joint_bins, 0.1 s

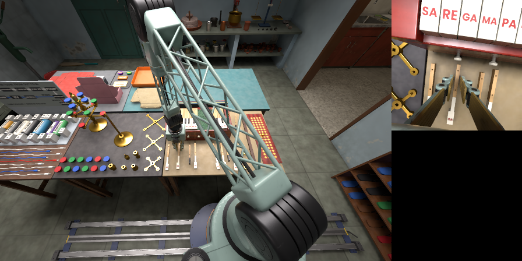R joints -15 65 122 -1 -7 32, 603 159 34, 0 0 -100, -26 -97 0, 22. Torso joints 341. Base. Camera 50 189 1000, 56 -17 -81, -28 -96 0

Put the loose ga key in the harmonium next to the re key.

128 128 128 128 128 128 0 128 128 128 128
